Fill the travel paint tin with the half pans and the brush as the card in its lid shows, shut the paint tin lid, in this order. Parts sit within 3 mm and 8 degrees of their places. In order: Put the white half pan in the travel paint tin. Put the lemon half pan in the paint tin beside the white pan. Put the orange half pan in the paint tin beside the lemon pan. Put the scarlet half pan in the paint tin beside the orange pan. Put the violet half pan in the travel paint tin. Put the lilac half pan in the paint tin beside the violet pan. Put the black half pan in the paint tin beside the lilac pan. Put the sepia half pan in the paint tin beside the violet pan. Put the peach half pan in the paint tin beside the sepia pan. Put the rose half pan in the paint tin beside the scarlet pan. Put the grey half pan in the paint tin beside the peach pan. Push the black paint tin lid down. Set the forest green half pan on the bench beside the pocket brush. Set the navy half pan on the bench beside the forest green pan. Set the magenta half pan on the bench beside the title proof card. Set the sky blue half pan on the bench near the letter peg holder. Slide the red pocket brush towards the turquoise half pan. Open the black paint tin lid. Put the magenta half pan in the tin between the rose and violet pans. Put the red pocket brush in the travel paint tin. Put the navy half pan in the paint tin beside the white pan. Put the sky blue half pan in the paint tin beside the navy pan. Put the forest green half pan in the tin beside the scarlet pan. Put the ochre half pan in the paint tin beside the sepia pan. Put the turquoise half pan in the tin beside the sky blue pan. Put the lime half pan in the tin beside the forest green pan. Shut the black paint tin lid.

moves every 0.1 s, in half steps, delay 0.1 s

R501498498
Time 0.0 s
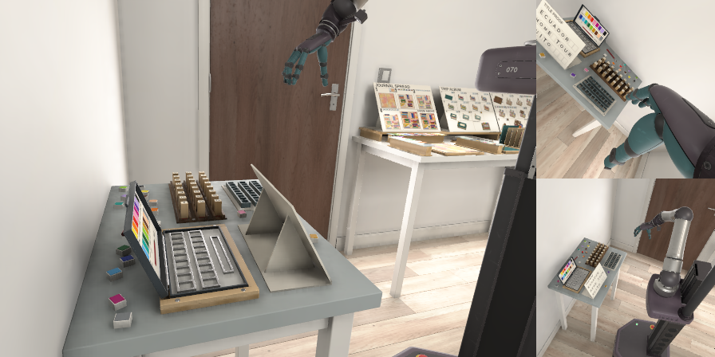C516 R527500497500600500415500447096t515488623i521606624m504606625r487607622l472604602e596395464

B501497500
B503488500
B506475500
B510462500
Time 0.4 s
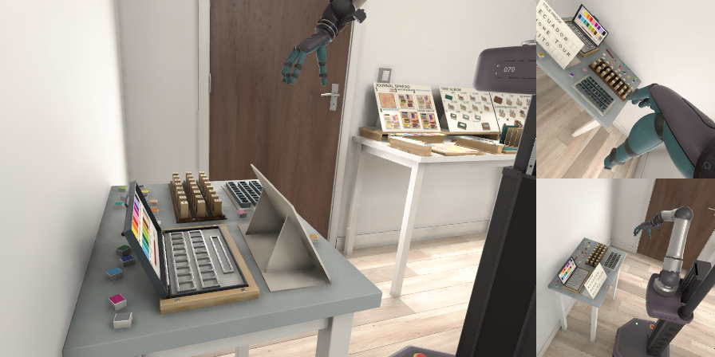C516 R524500499500600500415500447096t515488623i521606624m504606625r487607622l472604602e593395467

B512451500
B514444500
B515440500
B516438500
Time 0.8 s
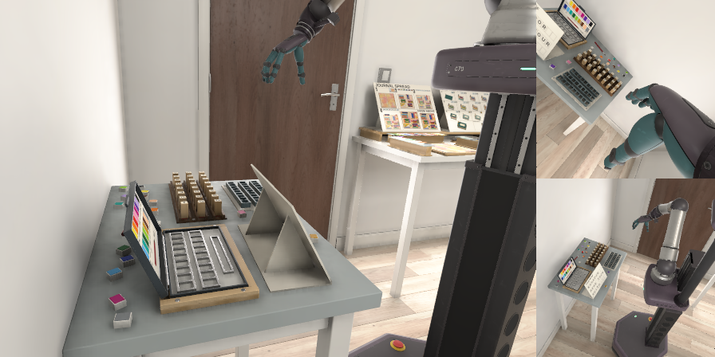C516 R507500516500600500415500447096t515488623i521606624m504606625r487607622l472604602e576395483

B516439500
B514443500
B512450500
B510459500
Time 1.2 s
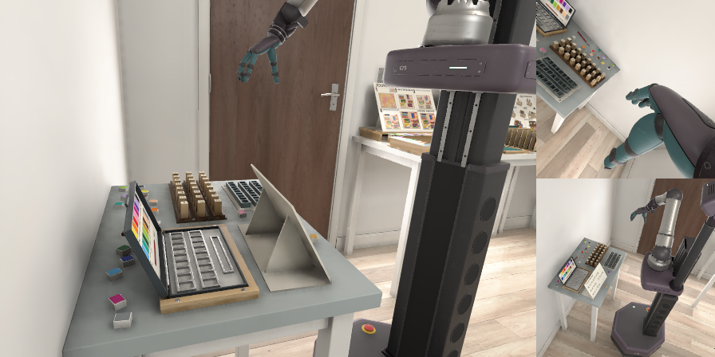C516 R489500534500600500415500447096t515488623i521606624m504606625r487607622l472604602e558395500

B508471500
B505483500
hold
hold
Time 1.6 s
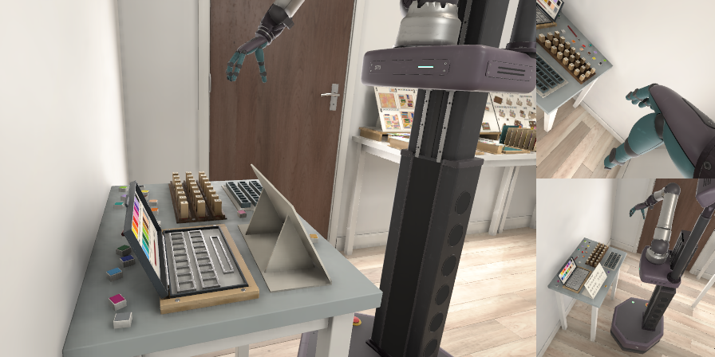C516 R482500539500600500415500447096t515488623i521606624m504606625r487607622l472604602e552394506

hold
hold
R499502502
hold
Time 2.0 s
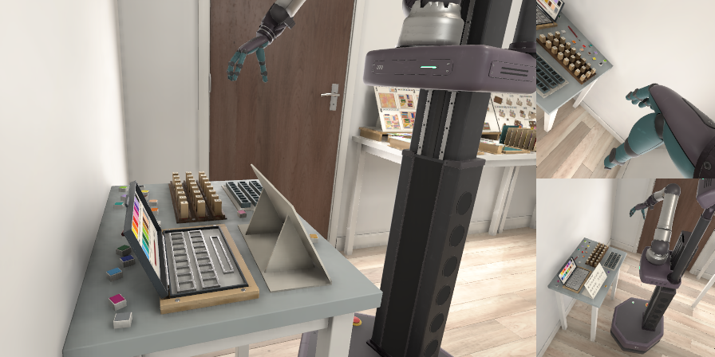C516 R483500539500600500415500447096t515488623i521606624m504606625r487607622l472604602e552395506

hold
hold
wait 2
Ri499500500m500496500
Ri497500500m500476497r500484501l500495502
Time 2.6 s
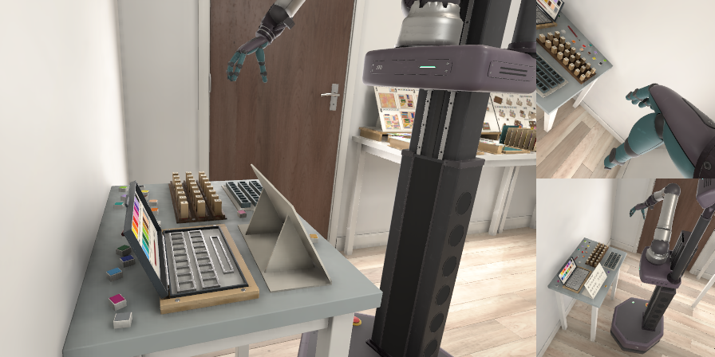C516 R483500539500600500415500447096t515488623i521606624m504606625r487607622l472604602e552395506

Ri496500500m501449480r500456492l502471507
Ri495500500m502444456r502437465l506442492
Rm502464456r503451448l507441464
Rm501487472r502477456l505465455
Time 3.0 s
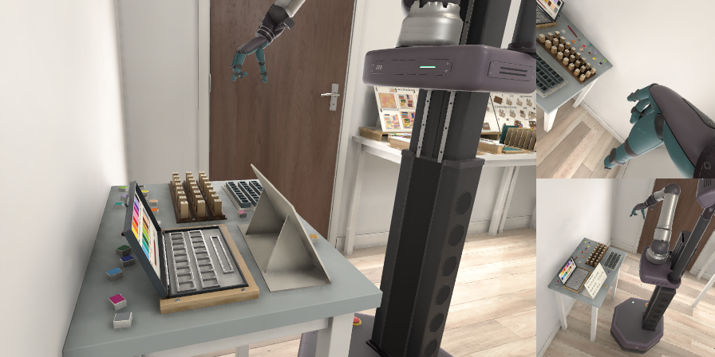C516 R483500539500600500415500447073t515488623i516605624m506546587r489543591l477548596e552395506

Rm501497491l501491468
Rm500499495r500500495l500500488
Rr500500498
Rr500500498l501500498
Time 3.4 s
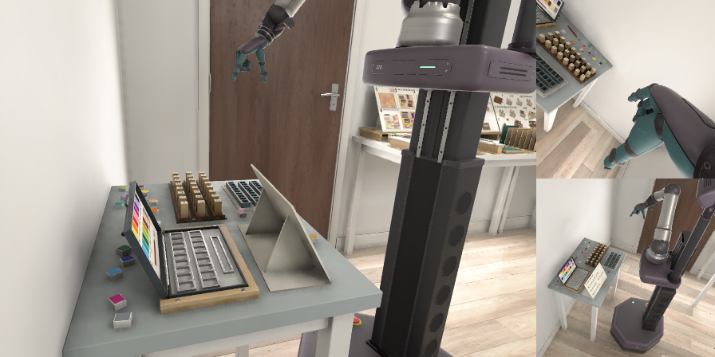C516 R483500539500600500415500447072t515488623i515605624m506544575r490540569l479538563e552395506

Rl501500498
Rr500500498
Rl500500498
hold
Rr500501499
Rl500501499
R499502488t500509502i500485502
R494506466t500512502i500483502
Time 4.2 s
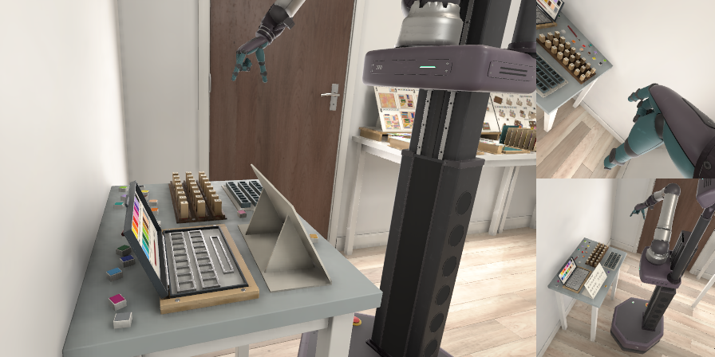C516 R483500539500600500415500447069t515489623i515602624m506544575r490540566l478539560e552395506

R490514438t500512501i500485501
R485518411500498500500t500511500i500489500
R481524391t500509500i500489500
R477526381500498500500t500510500i500489500
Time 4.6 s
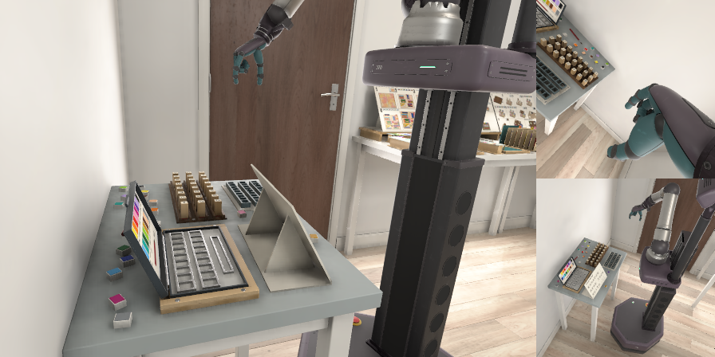C516 R480503528500600500415500447044t515504625i515583626m506544575r490540566l478539560e551392503

R476530373500498500500t500510500i500489500
R477530367500498500500t500509500i500489500
R476532364t500509500i500494500
R477532363500496500500t500509500i500495500
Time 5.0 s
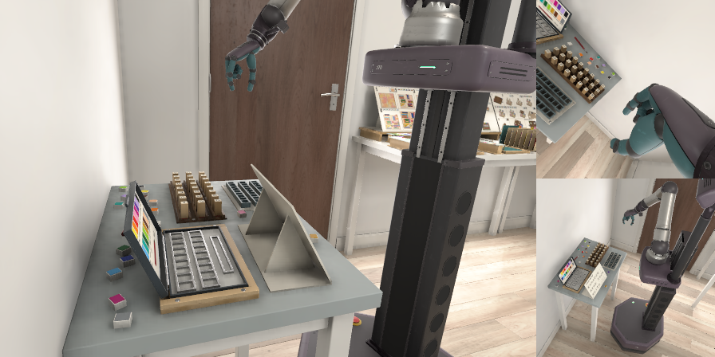C516 R477507510500600500416500446028t515514625i515572626m506544575r490540566l478539560e549390500

R477536363t500510500
R477536363t500506499i500490498m500500499l500500499
R477536363500498500500t500502500i500499500l501500500
R476536364t500502500
